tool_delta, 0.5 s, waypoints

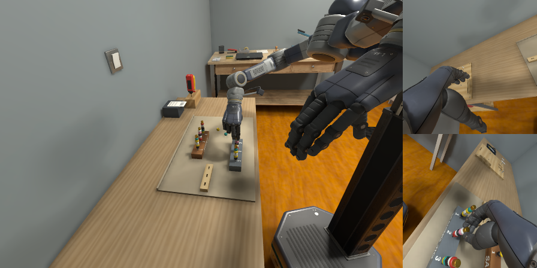R 113 481 700, 1 100 0, -26 1 -96, 3, tips 13 37 124, 24 57 126, 7 52 124, -10 41 60, -21 40 55. L 189 195 260, 0 100 0, 99 0 15, 96, tips 15 12 123, 21 -106 124, 4 -106 125, -13 -107 122, -28 -104 102. Base. Camera 1402, -4 55 84, 100 8 0

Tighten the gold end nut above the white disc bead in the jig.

R503501501500501605497t504510497i499493498m500498499r500501496l500501497 L500500500500500500500 B500500500
